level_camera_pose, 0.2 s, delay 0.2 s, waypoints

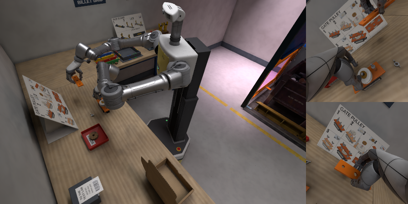R -524 746 918, 0 100 -1, -80 0 -60, 32, tips 14 24 134, 26 72 135, 8 72 135, -12 46 60. L -338 829 832, 1 100 0, 84 -1 54, 18, tips 16 -26 123, 17 -75 124, 7 -47 77, -11 -44 68. Base. Camera 938, 3 72 70, 100 -4 0
R369686479500600499420500440032t500500500i500500500m500500500r500500500 L416707458501600500584499554018t500500500i500500500m500500500r500500500 B500500500

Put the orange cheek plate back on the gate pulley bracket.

R372687478500600500420500440017t493534489i498485495m498485494 L418689448501600500584499554022t500502500i500498500m500500502r500501503
